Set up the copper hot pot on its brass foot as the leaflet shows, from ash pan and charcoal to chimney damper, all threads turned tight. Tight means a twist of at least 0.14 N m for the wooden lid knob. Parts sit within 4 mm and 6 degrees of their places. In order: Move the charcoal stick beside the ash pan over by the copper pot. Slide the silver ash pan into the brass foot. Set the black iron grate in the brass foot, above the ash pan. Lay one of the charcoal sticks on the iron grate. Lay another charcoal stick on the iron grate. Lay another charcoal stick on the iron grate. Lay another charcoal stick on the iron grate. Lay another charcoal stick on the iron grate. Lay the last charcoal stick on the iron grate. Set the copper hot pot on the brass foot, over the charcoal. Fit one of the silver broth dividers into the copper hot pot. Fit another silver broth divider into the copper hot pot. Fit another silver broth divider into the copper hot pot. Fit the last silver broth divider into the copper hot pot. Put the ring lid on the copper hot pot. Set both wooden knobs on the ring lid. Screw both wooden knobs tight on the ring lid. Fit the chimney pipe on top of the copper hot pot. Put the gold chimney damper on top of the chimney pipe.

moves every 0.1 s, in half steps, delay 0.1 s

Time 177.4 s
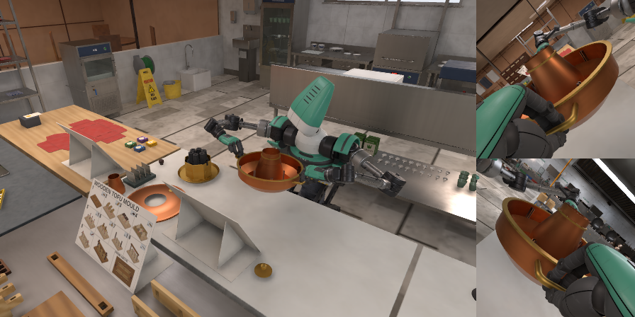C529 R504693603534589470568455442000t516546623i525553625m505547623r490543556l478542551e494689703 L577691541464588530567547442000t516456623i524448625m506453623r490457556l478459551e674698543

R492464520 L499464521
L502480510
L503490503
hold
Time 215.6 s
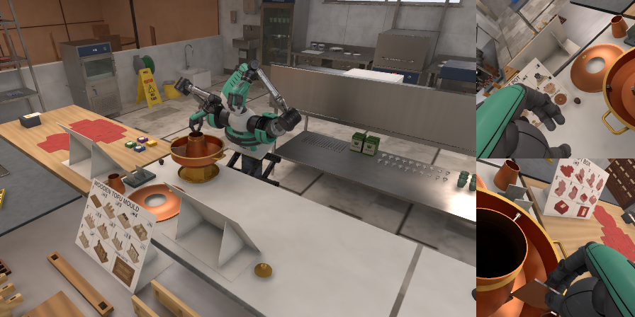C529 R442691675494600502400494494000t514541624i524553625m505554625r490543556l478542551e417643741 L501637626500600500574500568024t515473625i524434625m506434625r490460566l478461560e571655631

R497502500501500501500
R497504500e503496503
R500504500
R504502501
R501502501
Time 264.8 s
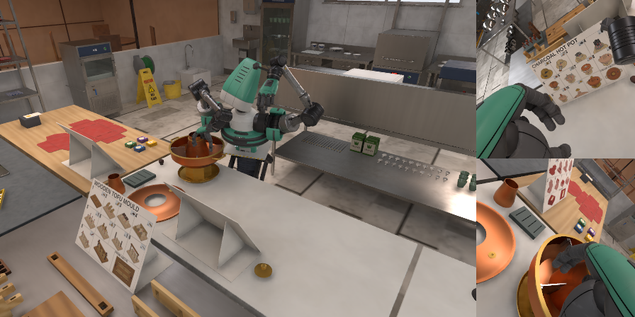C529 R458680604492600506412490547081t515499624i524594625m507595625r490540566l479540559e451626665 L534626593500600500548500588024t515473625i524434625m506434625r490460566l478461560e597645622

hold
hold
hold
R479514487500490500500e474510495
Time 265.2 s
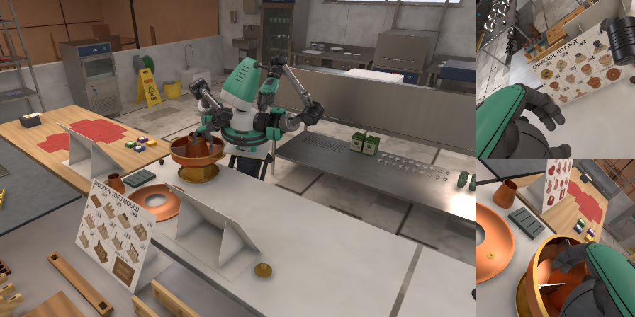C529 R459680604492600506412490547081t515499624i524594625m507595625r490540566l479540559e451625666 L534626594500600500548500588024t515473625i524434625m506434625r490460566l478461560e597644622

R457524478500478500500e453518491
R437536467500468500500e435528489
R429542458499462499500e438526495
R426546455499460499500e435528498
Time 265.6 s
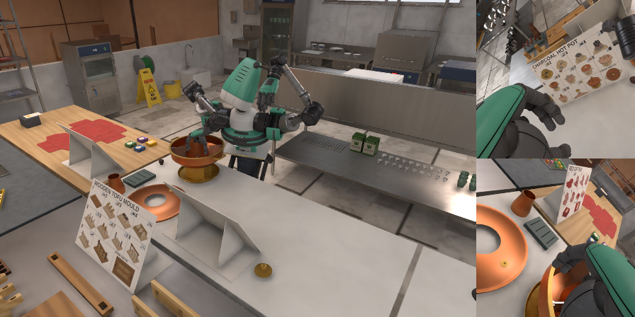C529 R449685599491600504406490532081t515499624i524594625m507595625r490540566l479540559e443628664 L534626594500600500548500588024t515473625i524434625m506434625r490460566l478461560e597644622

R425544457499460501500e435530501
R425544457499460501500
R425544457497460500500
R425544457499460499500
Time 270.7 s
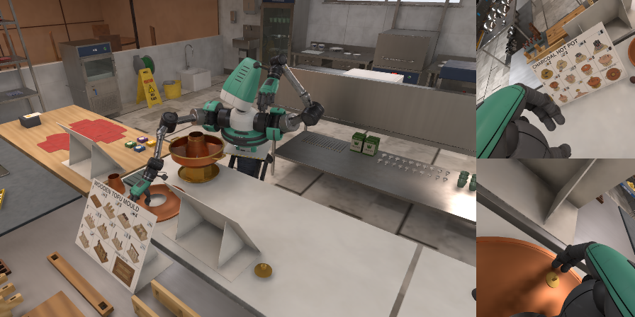C529 R382742561494600494431491428067t516512625i524593625m507595625r490540566l479540559e404673665 L534626594500600500548500588024t515473625i524434625m506434625r490460566l478461560e597644622

R482504521501534499500t499506499i499494500m500498500r500501498l500500498
R482504524503536500500
R482506527503540500500i499497501
R483506528503542500500t498505500
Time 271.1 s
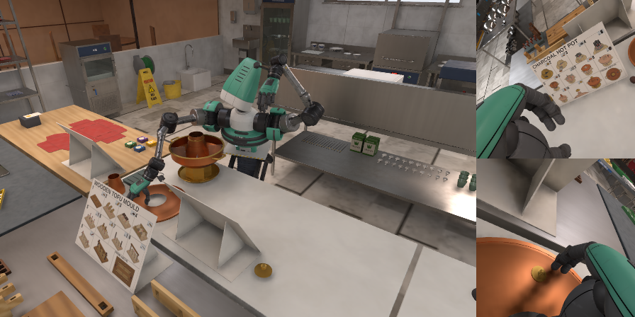C529 R379742565493600495417491446065t516512624i524589625m507594625r490541563l479540557e405674664 L534626594500600500548500588024t515473625i524434625m506434625r490460566l478461560e597644622

R485506530501542499500
R488506530501540499500t499506500i499493500m500497500e511498489
R489506531503540497500
R492506531504542499500
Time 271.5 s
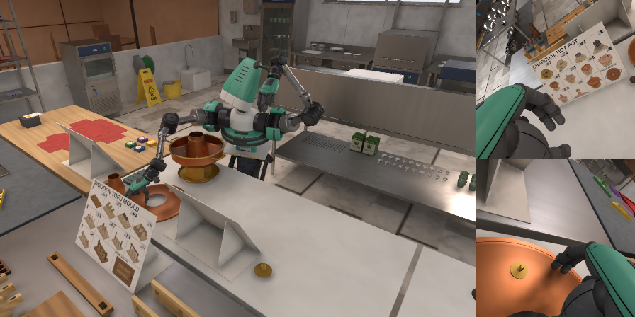C529 R376742571491600497404491475065t516512624i524590625m507593625r490541563l479540557e407673661 L534626594500600500548500588024t515473625i524434625m506434625r490460566l478461560e597644622

R495508534503542497500 L499500501
R496508533501540499500i499497500
R497508531503538497500t500507499i499496500m500496500
R500510528503536497500
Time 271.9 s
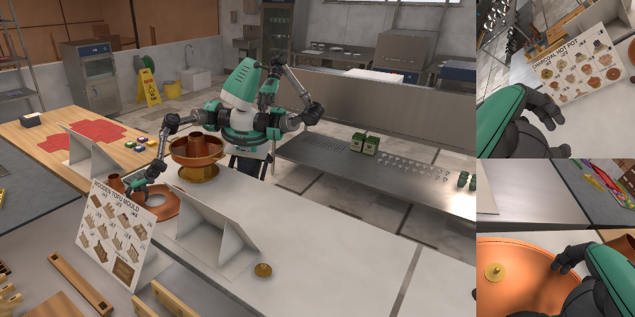C529 R376741576491600499400491499062t516513624i525589625m507592625r490541563l479540557e409674660 L534626594500600500548500588024t515473625i524434625m506434625r490460566l478461560e597644622

R500508525503532497500
R502508524503528497500
R502508518501522496500
R500508514501516496500
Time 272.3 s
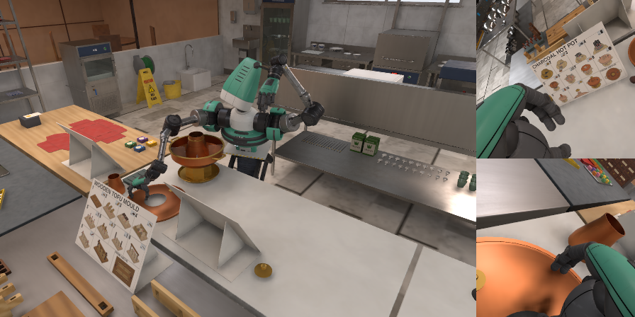C529 R376741581491600502403490521062t516513624i524588625m508593625r490541563l479540557e411675658 L534626594500600500548500588024t515473625i524434625m506434625r490460566l478461560e597644622

R500510508
R500510506
R500510506500502497500
Re500494500
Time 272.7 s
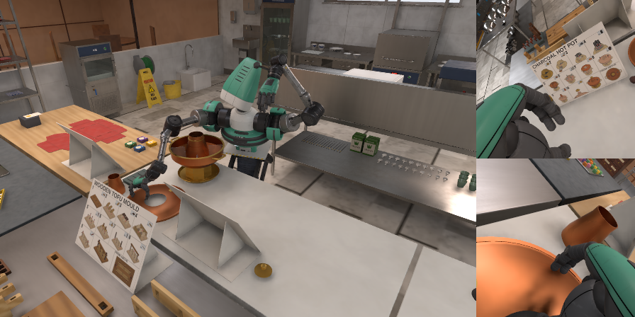C529 R376741582491600503404490527062t516514624i525588625m508593625r490541563l479540557e411676657 L534626594500600500548500588024t515473625i524434625m506434625r490460566l478461560e597644622

hold
R499510504501502496500
hold
hold
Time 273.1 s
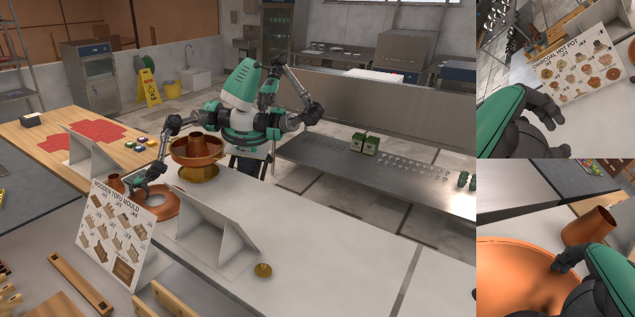C529 R377741582491600502404490527062t516514624i525588625m507593625r490541563l479540557e412674657 L534626594500600500548500588024t515473625i524434625m506434625r490460566l478461560e597644622

R500508503500500497500i499496501
R501504501500500500500t499498501i499501501m499501501l500500501
R500502500t499484501i499510501m499508501r500500502l500500502
R499498501t500478500i499517499m499513501l500499502
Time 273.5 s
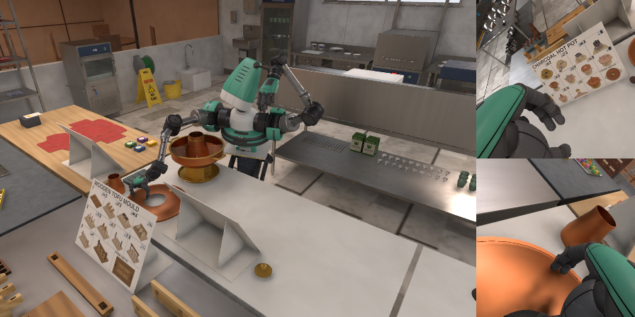C529 R377741582490599503404489527063t515513624i524588626m507593625r490541563l478540557e412674657 L534626594500600500548500588024t515473625i524434625m506434625r490460566l478461560e597644622

R499488501t500477498i500516498m500512500l500500502
R500476500i500509498r500500502
R499472496499494499500l501500501
R493476490500486497500
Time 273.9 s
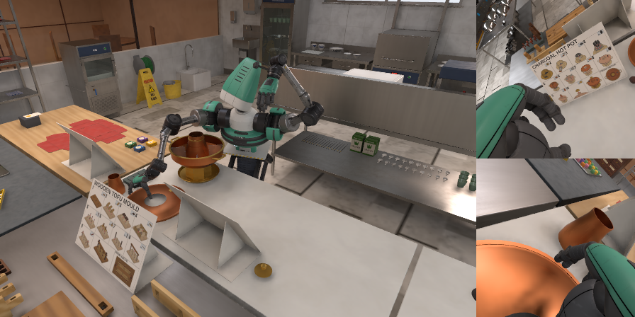C529 R376738582491600502404491526096t515488623i524606624m506606626r490541566l478539559e411673658 L534626594500600500548500588024t515473625i524434625m506434625r490460566l478461560e597644622

R487484485499476496500
R486492480499470496500
R486496475499466496500
R486498472500464494500
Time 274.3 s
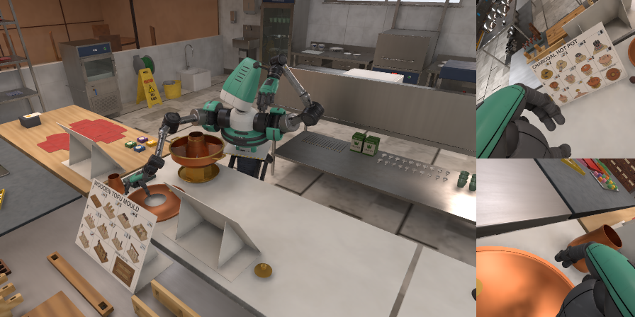C529 R374736579493600501401493510096t515488623i524606624m507606626r490541566l479539560e409672660 L534626594500600500548500588024t515473625i524434625m506434625r490460566l478461560e597644622

R488498469499462493500
R490500468499462493500
R491500466500462494500
R493500465500462494500
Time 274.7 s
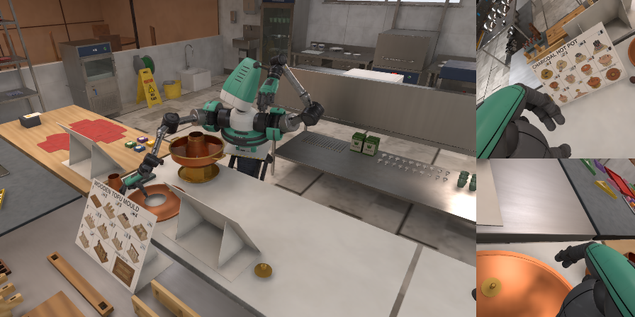C529 R372736572498600500401498483096t515488623i524606624m507606626r490541566l479539560e408673661 L534626594500600500548500588024t515473625i524434625m506434625r490460566l478461560e597644622

R497500463500462494500
R500500466501466496500
R503500472501472496500
R503498477500478497500
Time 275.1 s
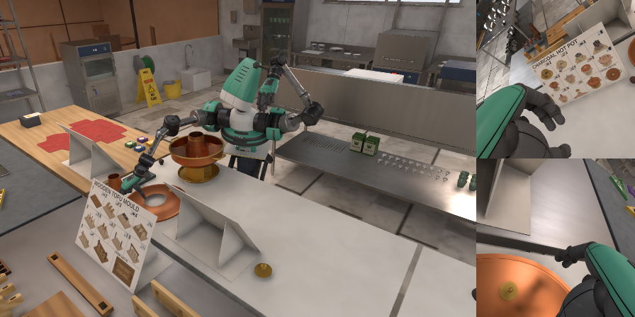C529 R372736564502600501410503457096t515488623i524606624m507606626r490541566l479539560e410676658 L534626594500600500548500588024t515473625i524434625m506434625r490460566l478461560e597644622

R503500486500484497500
R501500490500490500500
R501500496
hold
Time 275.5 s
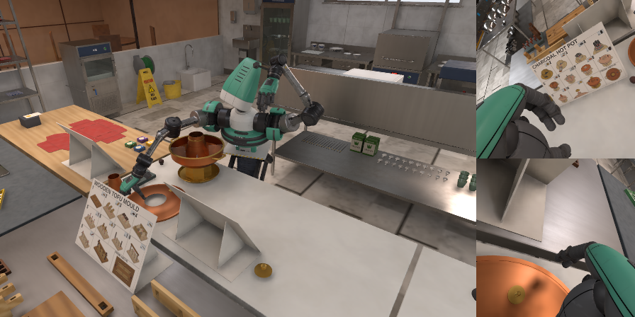C529 R372736562503600502414504450096t515488623i524606624m507606626r490541566l479539560e411677657 L534626594500600500548500588024t515473625i524434625m506434625r490460566l478461560e597644622

hold
hold
Rt499492497
Rt499491497
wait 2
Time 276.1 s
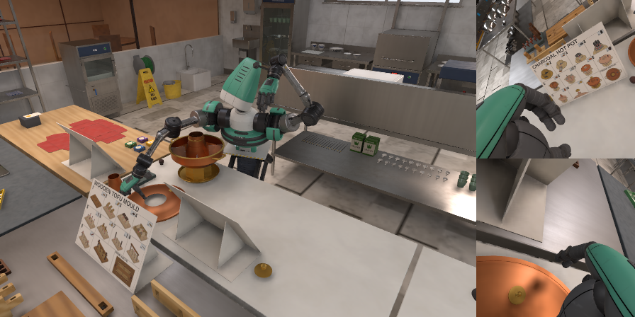C529 R372736562503600502414503450096t514482621i524606624m507606626r490541566l479539560e411677657 L534626594500600500548500588024t515473625i524434625m506434625r490460566l478461560e597644622

hold
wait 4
R501504501497500503500
R501510501496500504500e493492507
R501520501
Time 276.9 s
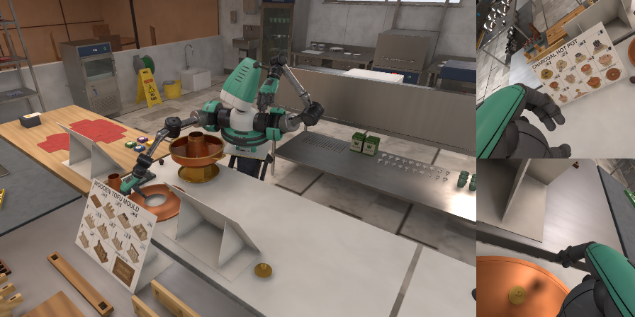C529 R372736562502600501414503450096t514479619i524606624m507606625r490541566l479539560e411677657 L534626594500600500548500588024t515473625i524434625m506434625r490460566l478461560e597644622

R501524501
R501528501
R500522500
R500514500
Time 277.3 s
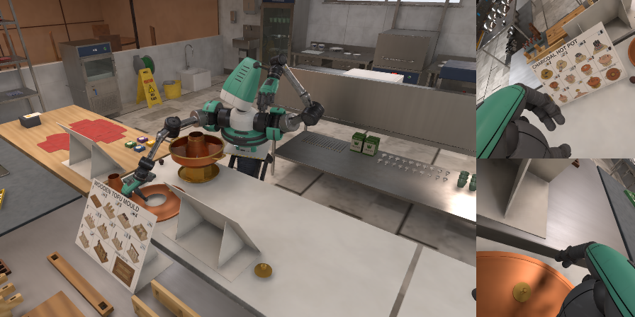C529 R372741562501600500414501450096t514479619i524606624m507606625r490541566l479539560e411679658 L534626594500600500548500588024t515473625i524434625m506434625r490460566l478461560e597644622

R500508500
hold
hold
hold
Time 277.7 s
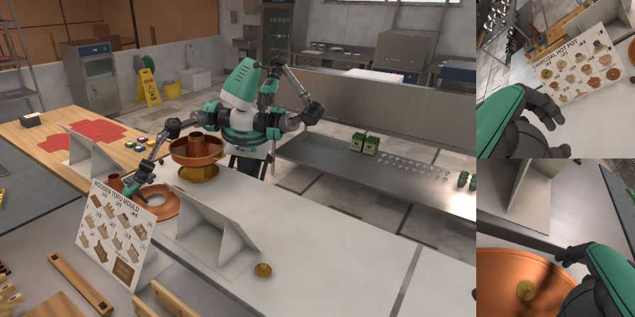C529 R372743562501600500414501450096t514479619i524606624m507606625r490541566l479539560e411679657 L534626594500600500548500588024t515473625i524434625m506434625r490460566l478461560e597644622

R500500500t501513505i500491501m500495500
hold
Rt501508503i500492501
Rt501505502i500494500m500495500
Ri500494500
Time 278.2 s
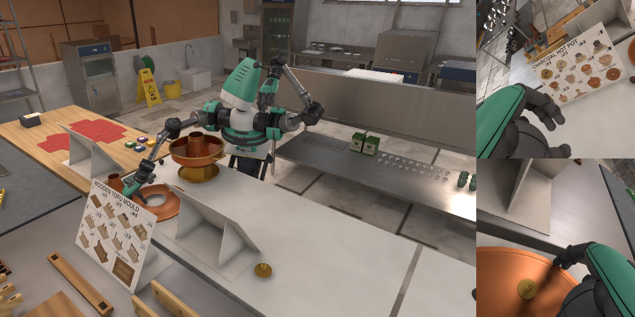C529 R373743562501600500414501450096t514485622i524598625m506602625r490541566l479539560e411679657 L534626594500600500548500588024t515473625i524434625m506434625r490460566l478461560e597644622

Ri500494500m500495500
Ri500494500m500495500
R500502500i500498500m500495500
Rm500495500
Rt501509503i500496501m500497500
Rt499495497i500503500m500508500r500500499l500500499
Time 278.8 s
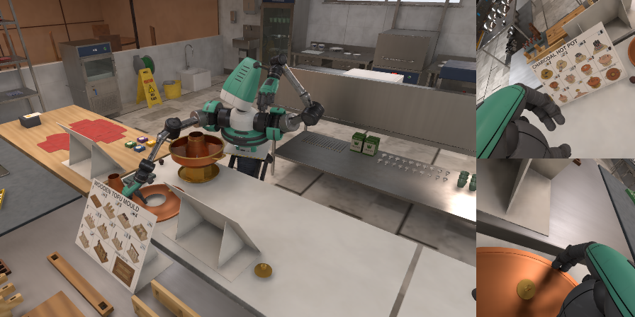C529 R372743562501600500414501450096t515484622i524592625m506597625r490541566l479539560e411679657 L534626594500600500548500588024t515473625i524434625m506434625r490460566l478461560e597644622

Rt498489495i500503501m501514498
Rt498487493m501514498
Rt499492496i500503500m501512498
Rt500498499i500506499m500503500
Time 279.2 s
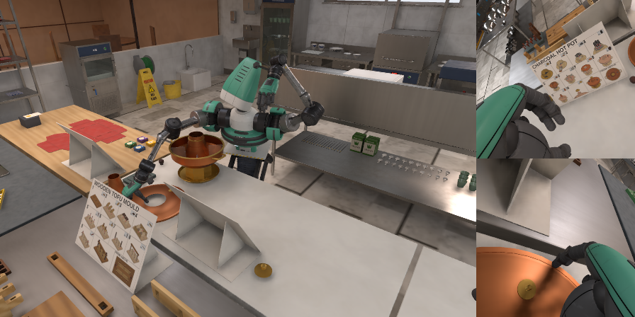C529 R372743562501600500414501450096t513474617i524594626m507610624r490541565l479539559e411679657 L534626594500600500548500588024t515473625i524434625m506434625r490460566l478461560e597644622

Rt500504502i500508498m500499501
Ri500508498m500496501
hold
Rt500502502i499500501m498499501
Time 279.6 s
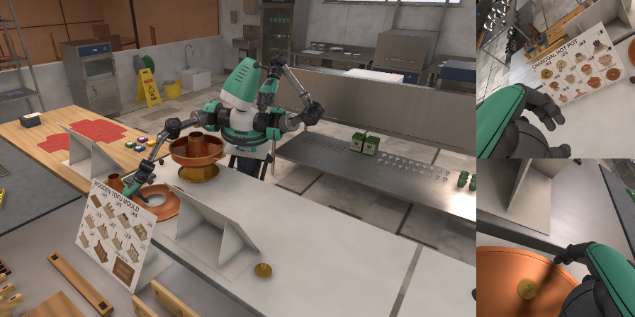C529 R372744562501600500414501450096t513476618i524603624m507610624r490541565l479539559e411680657 L534626594500600500548500588024t515473625i524434625m506434625r490460566l478461560e597644622

Ri498498501
Rt500502501i498498501m497500500
Ri498502500m498499500
Ri499502500
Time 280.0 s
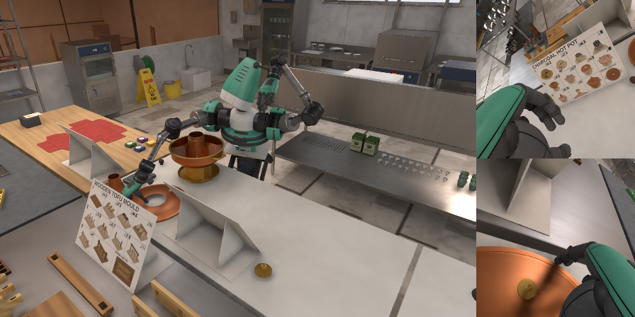C529 R372743562501600500414501450096t513478619i522603625m504610625r490541565l479539559e411680657 L534626594500600500548500588024t515473625i524434625m506434625r490460566l478461560e597644622

Ri499503499
R500502500i500504498
R499506501501500499500
R499508501i500502500
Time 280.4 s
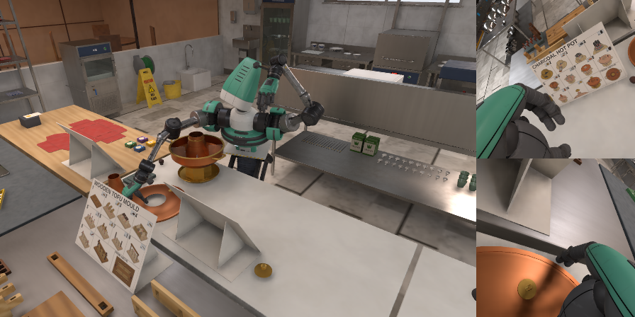C529 R372744562501600500414501450096t513479619i521606624m504610625r490541565l479539559e411680657 L534626594500600500548500588024t515473625i524434625m506434625r490460566l478461560e597644622

R500506500501500499500i500498501
Ri500498501
Ri500501499
Ri500502499m500501500
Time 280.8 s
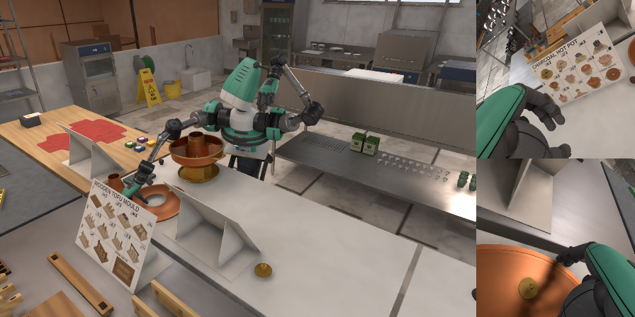C529 R372745562502600501414502450096t513479619i521606624m504610625r490541565l479539559e412681657 L534626594500600500548500588024t515473625i524434625m506434625r490460566l478461560e597644622

Ri500501500
Rt502512505i502491503m502494501r500500501l500500501
R500502500t502514505i502488502m502491500
Rt502508503i502491501
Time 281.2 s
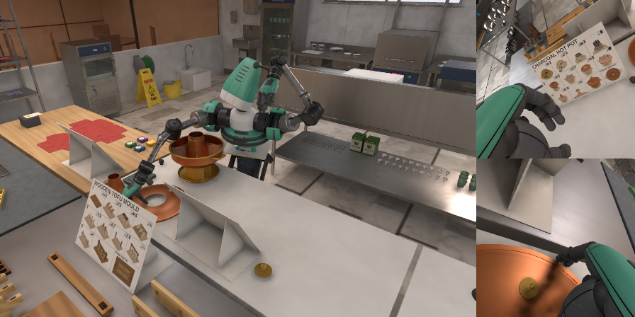C529 R372745562502600501414502450096t513482621i522603625m505608625r490541566l479539559e412681657 L534626594500600500548500588024t515473625i524434625m506434625r490460566l478461560e597644622

Ri501499500
Rt501511504i500494502m501497501
Rt501525506i499487503m500490501r500500497l500500498
R500502500t502539506i499480503m500483501
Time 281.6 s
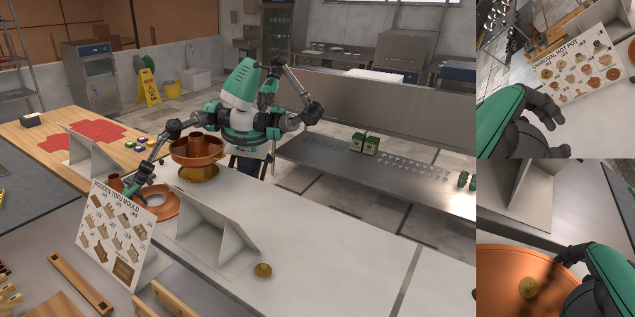C529 R372745562502600501414502450096t513484621i523602625m506603625r490541566l479539560e412681657 L534626594500600500548500588024t515473625i524434625m506434625r490460566l478461560e597644622

Rt502543506i499478503m500481501l501500497
Rr500500497l501501497
Rt503541505
Rr500500497l500500498
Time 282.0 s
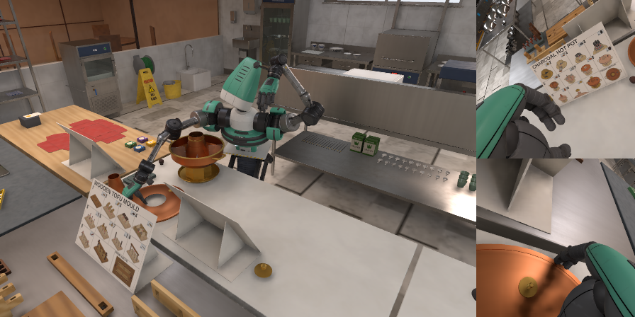C529 R372744562502600501414502450096t513485622i524601625m505603625r491541562l479540556e412681657 L534626594500600500548500588024t515473625i524434625m506434625r490460566l478461560e597644622

Rm501481500r499500497l500500498
R497504500
R497502503500504500500t504540505r500501497l500501498
R494500506500510500500
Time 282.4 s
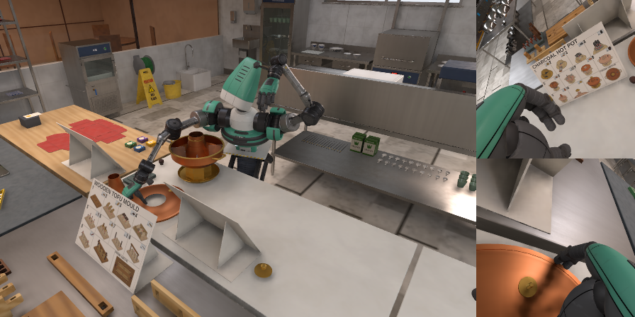C529 R372744562502600501414502450096t513486622i524601625m506603625r490541559l479540554e412680657 L534626594500600500548500588024t515473625i524434625m506434625r490460566l478461560e597644622

R490504513501514499500t504538505r500501498l500501498
R487512519503520497500t503538502i499486500m500483499l500501498
R485514524503524497500i498482499r499501498
R486514528503526497500i497483500
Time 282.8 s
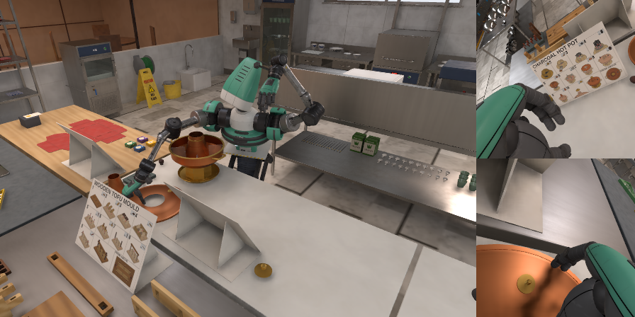C529 R372743564502600499409501459087t512495625i526594627m508599625r490542557l478541552e411679657 L534626594500600500548500588024t515473625i524434625m506434625r490460566l478461560e597644622

R485512530504526499500
R486516523504518499500t503535501i497484500m499483499r500501500
Rt502531498i498483499
hold
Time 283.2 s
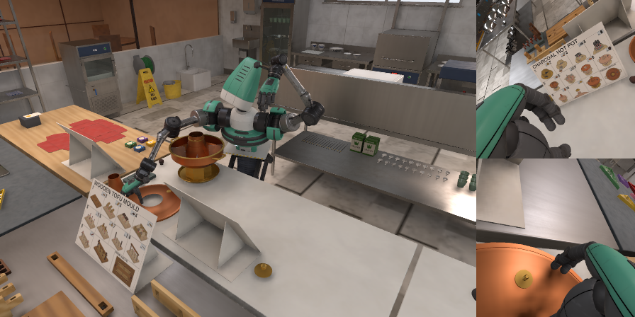C529 R370742568500600498404499470074t514503626i525590626m507593625r490542556l478542551e410678658 L534626595500600500548500588024t515473625i524434625m506434625r490460566l478461560e597644622

hold
R494518514506510494500
R492518523504520493500
R490518533504528493500
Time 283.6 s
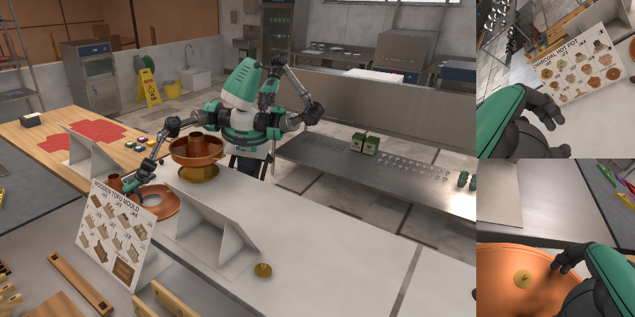C529 R370742568499600498404498474071t514505626i525589626m507592625r490543556l478542551e410678658 L535626594500600500548500588024t515473625i524434625m506434625r490460566l478461560e597644622

R488520541506534491500t503531496i497483499m499484499
R489522545506538491500e500498500
R491524550506542491500t501530495i498484499m499484499
R493530550504542493500t501525496i499488499m499487499
